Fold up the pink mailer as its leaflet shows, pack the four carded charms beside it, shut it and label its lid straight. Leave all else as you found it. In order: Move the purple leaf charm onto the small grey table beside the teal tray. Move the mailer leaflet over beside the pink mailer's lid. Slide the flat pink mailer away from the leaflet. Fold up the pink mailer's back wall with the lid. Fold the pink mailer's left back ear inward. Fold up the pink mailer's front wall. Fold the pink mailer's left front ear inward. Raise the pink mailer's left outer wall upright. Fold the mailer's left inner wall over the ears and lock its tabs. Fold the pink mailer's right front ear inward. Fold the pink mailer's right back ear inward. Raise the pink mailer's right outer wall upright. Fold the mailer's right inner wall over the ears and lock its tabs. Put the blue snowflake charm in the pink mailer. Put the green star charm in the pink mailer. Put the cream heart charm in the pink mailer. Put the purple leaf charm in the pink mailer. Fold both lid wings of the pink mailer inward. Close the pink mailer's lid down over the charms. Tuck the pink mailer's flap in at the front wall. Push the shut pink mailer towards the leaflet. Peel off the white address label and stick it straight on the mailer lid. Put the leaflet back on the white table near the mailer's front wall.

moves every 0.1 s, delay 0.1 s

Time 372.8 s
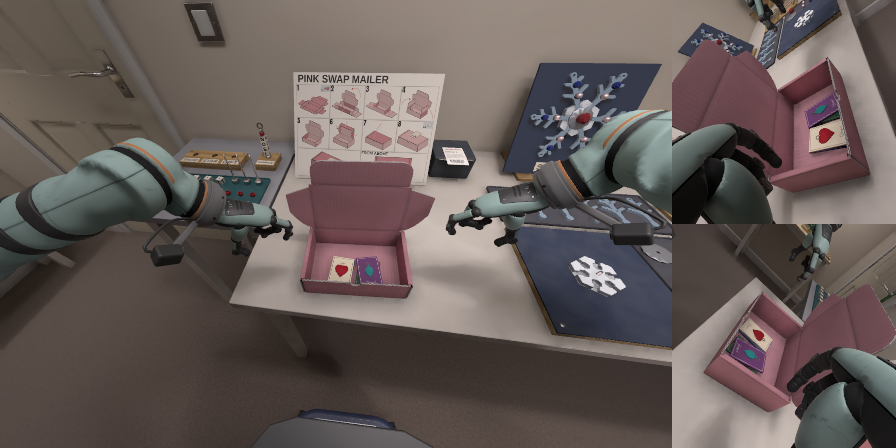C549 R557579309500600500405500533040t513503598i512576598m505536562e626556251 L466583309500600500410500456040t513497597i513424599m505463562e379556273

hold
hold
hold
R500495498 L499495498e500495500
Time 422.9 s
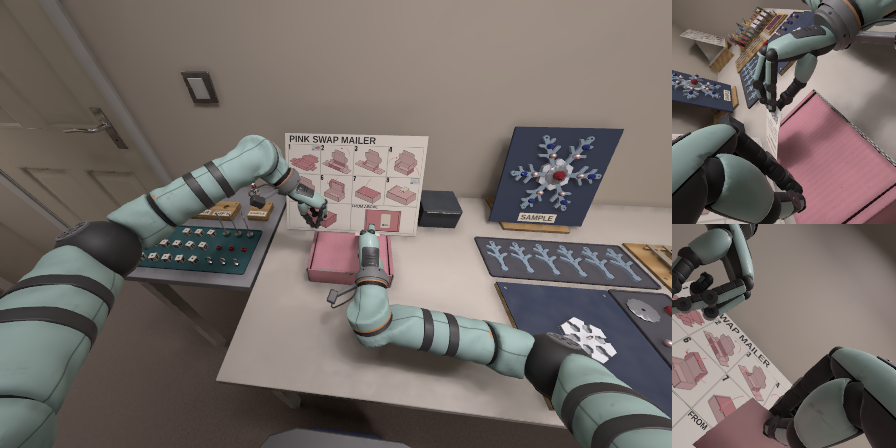C545 R514601341509549587506413548000t511534604i514541605m503542605e583602273 L485599350500600500400500502000t512466604i515457605m506463558e412564302

hold
hold
Lt501497499
hold
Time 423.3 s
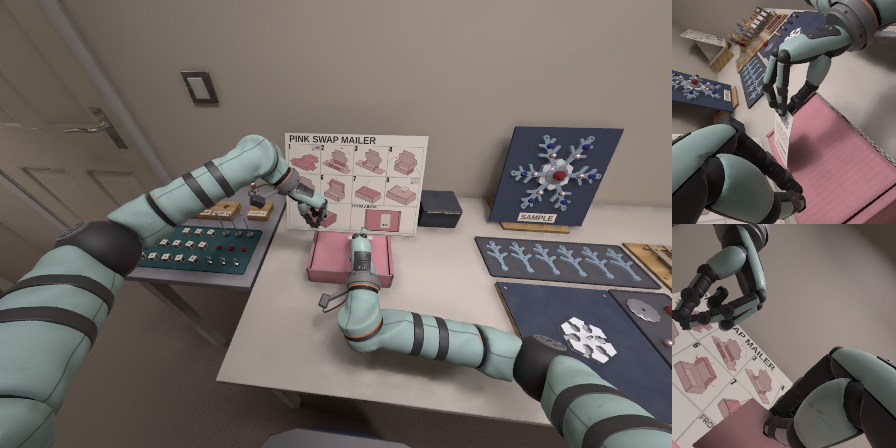C545 R512602341509549587505413548000t511534604i514541605m503542605e579604272 L485599351500600500400500502000t512466604i515457605m506463558e411564302

hold
R501498500
Lt500497498
R501499499i502489496
R501499499
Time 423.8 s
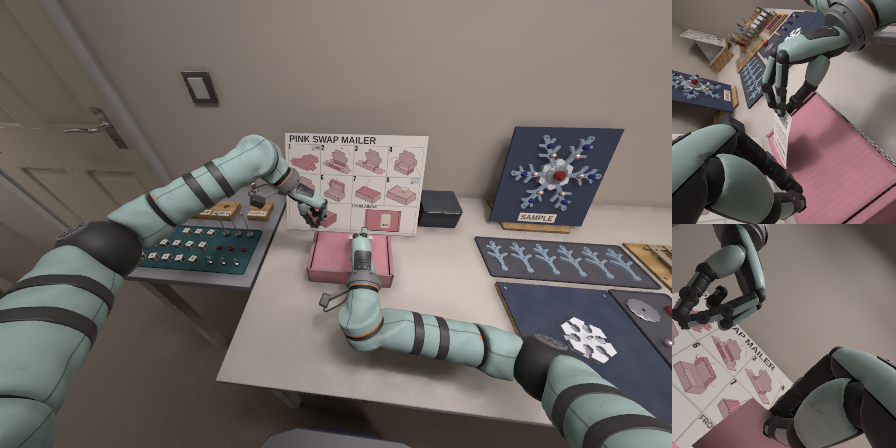C545 R512602341509549587505413548000t511534604i514541605m503542605e579604272 L485599351500600500400500502000t512466604i515457605m506463558e411564302

hold
R501499499
R500503498501501503500i500491496
R498508497502501505500
